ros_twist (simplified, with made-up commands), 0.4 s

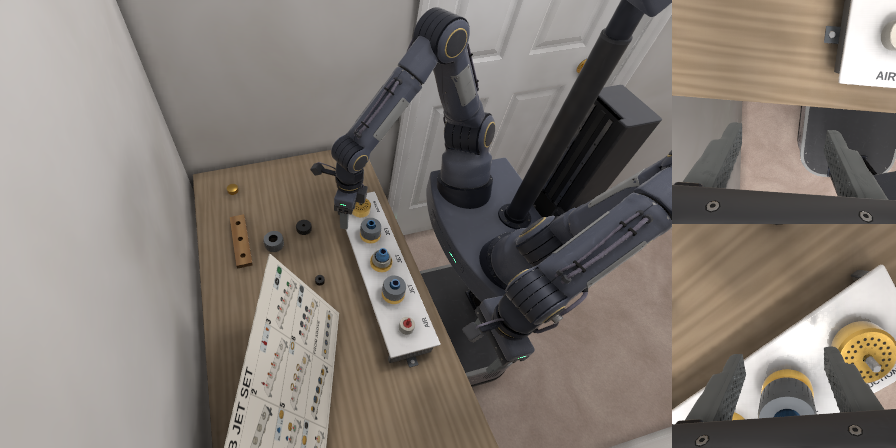R 437 -95 944, 0 0 -100, -52 -85 0, 63. L 281 358 1008, 8 0 -100, 0 -100 0, 66. Base. Camera 648 570 1812, -16 -59 -79, -97 25 0

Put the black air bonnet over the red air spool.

right_twist: {linear: {x: 0.076, y: -0.051, z: -0.047}, angular: {x: 0.00, y: 0.01, z: 1.90}}
right_gripper: {position: 0.063}
left_twist: {linear: {x: 0.000, y: 0.000, z: 0.000}, angular: {x: 0.00, y: 0.00, z: 0.00}}
left_gripper: {position: 0.066}
cmd_vel: {linear: {x: 0.000, y: 0.000}, angular: {z: 0.000}}
